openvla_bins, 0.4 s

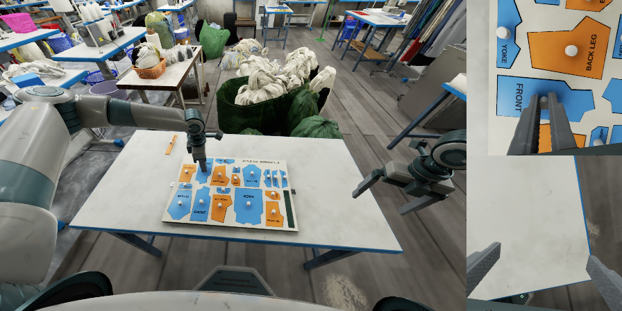R 490 156 545, 0 65 76, 91 32 -28, 128. L -134 57 743, 1 66 75, 17 74 -65, 13. Base. Head 4 49. Camera 625, 0 -66 -75

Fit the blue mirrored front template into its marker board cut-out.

128 128 128 128 128 128 255 128 128 128 129 127 128 47 128 128 128 128 128
